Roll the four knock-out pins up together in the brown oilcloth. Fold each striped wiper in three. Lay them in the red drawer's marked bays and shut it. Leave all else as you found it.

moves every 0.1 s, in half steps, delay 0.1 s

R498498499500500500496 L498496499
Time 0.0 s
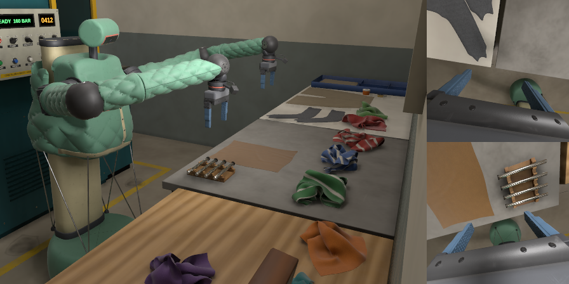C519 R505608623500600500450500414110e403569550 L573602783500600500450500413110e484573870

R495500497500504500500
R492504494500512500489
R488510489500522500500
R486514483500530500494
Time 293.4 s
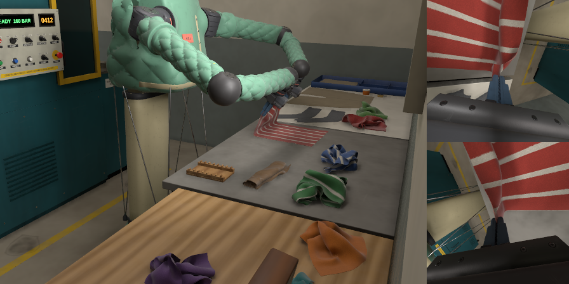C519 R561622711455586525574552457002e509568597 L589623761464591521422458546002e600541872

R532528475507500508500e506518513 L535528477498500494500
R534528475507500508500 L537526476496500495500
R534528475505500509500 L537526478496500495500
R533528477504500507500 L535524479
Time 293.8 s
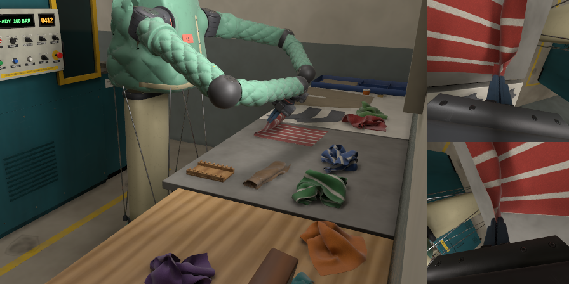C519 R569630706449581529570559460002e509571600 L598630756467592519421462547002e603545866

R530526480504500505500 L530522480499500496500
R525528480504500505500 L526522484498500494500
R524526482502500506500 L522522485
R522526485501500504500 L521520485497500497500
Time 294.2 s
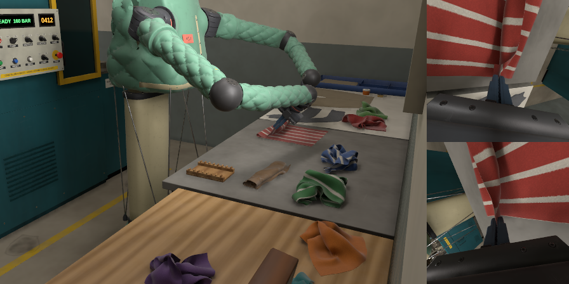C519 R575635702446578531568562461002e510574602 L604634752469593518420464548002e605546863

R519524488501500504500 L519520486497500497500
R514524490 L514522491
R508522491 L505520494e509506481
R505518494 L499518498e507504483
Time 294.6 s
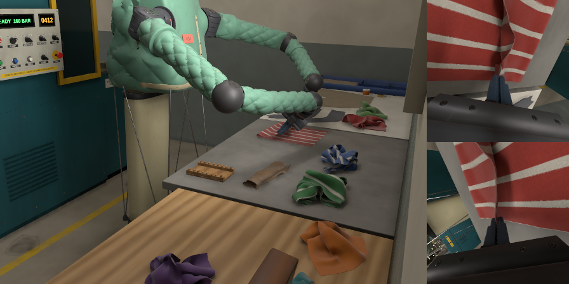C519 R579641699444576532566564461002e512576605 L608640750470594517419466548002e606549860

R499512498502500499500 L498512499e504510486
R498506499 L496508501
hold
hold
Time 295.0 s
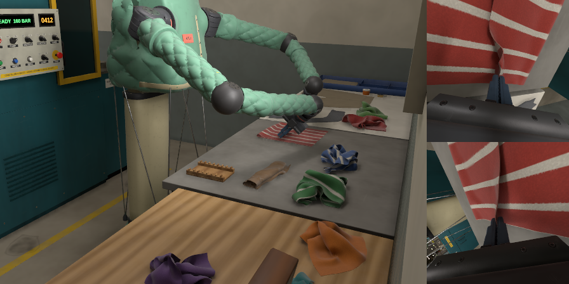C519 R579643699444576532566565462002e511577605 L608642750471594517419466548002e606549859

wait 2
R498498501500500500510 L498498499500500500510
R498498501500500500507 L498496499500500500508
L498496499
hold
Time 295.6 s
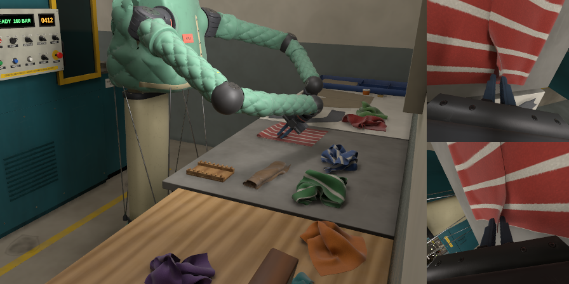C519 R579643699444576532566565462008e511577605 L608642750471594517419466548009e606549859

R498496499500500500497
hold
R498498499500500500506
hold
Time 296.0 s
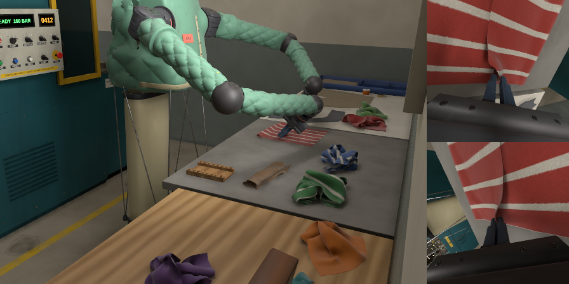C519 R580643699444576532566565462002e511577605 L608642750471594517419466548009e606549859

hold
hold
R498496501500500500508 L498498499500500500509
hold
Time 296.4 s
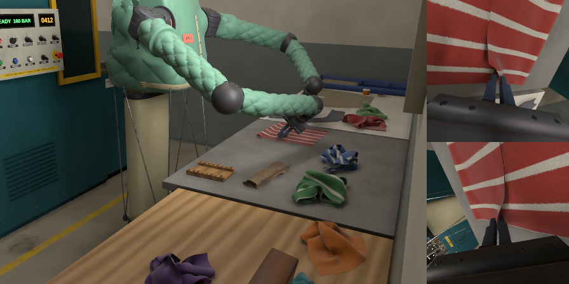C519 R579643699444576532566565462014e511577605 L608642750470594517419466548009e606549859

hold
L498496501
hold
hold
hold
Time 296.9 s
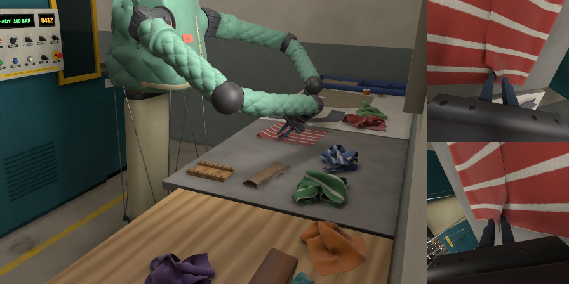C519 R580643699444576532566565462014e512577606 L608642750470594517419466548018e606549859

R501492496500500500503 L499490498
R506486494500500500506 L505484494499500498503
R514478490 L510478493
R517474488499500498503 L514474490
R522472485498500494500e518480505 L519474488
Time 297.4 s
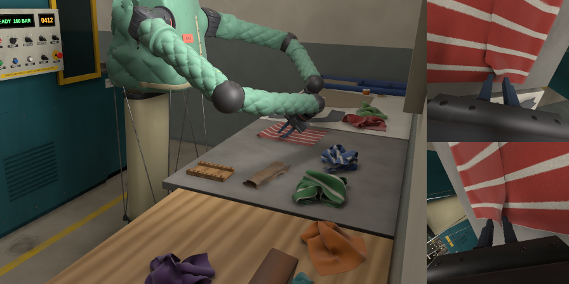C519 R581641698444576532566565462020e512576605 L609640749471594517419467548021e606549859

R524474484495500491500e518476503 L523476487499500496500
R528478483490500482500e516472499 L529480487497500490500
R532482482486500475500 L536482482494500487503
R535482477482500470500 L540484481491500486500
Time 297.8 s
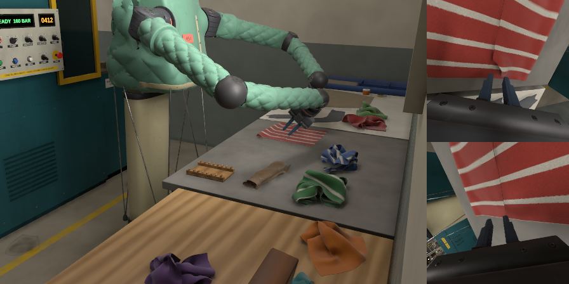C519 R588636694451582528571557459023e514569603 L616635746475596515418471549021e607547858

R537484476482500468500 L542486481491500486500
R539488476482500468500 L544492478491500486500e509496483
R540496475482500470500 L545498476491500484500
R540506475482500470500 L547508475491500484500
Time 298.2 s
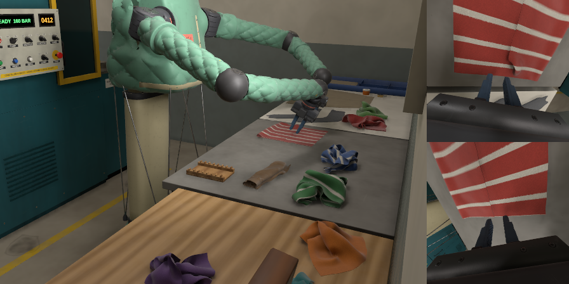C519 R596634690470594517581534453023e515563601 L625634742484598509416482550024e608546856

R540514475485500471500 L544516478491500484500
R542518472484500469500e507490504 L545520476491500484500
R540520475485500471500 L544522478491500484500
R530514480487500479500 L532516482494500487500
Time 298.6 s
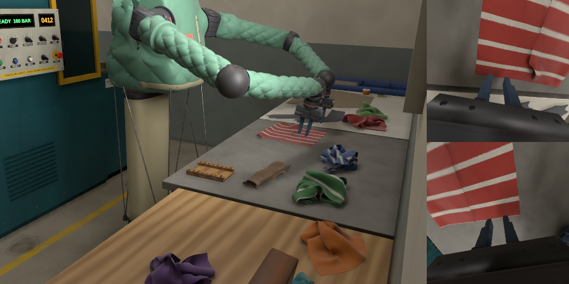C519 R605638684490599505586511450023e515560600 L635638737495600503414494551024e609547854

R519510488491500486500 L522510489495500491500
R510500493495500491500 L510502493
hold
hold
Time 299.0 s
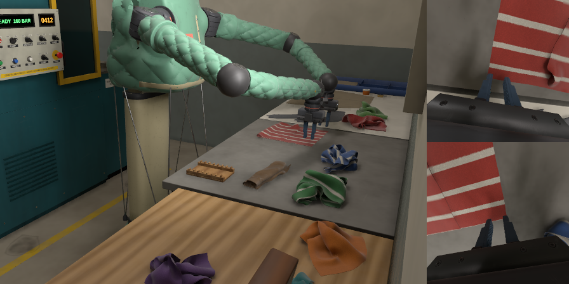C519 R609640682499600500587501450023e515560600 L639640735500600500414500551024e609548853

hold
L490494503504496505500
L485490505506490513497
L479486506508486519500
